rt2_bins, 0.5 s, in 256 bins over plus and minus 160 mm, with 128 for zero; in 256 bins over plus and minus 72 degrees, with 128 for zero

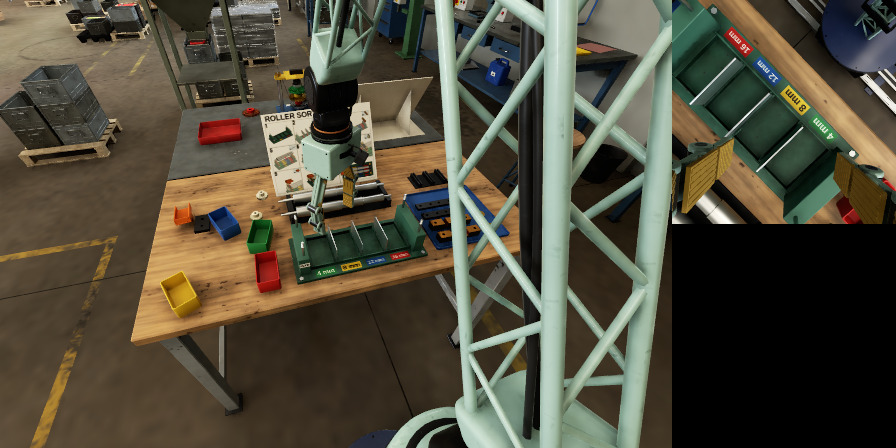R 633 40 185, 1 -2 -100, -61 79 -2, 119. Base. Head -15 45. Camera 59 190 738, 68 -18 -71, -26 -97 0

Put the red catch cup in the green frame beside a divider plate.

0 117 221 127 128 128 178 61 128 128 128 128 128
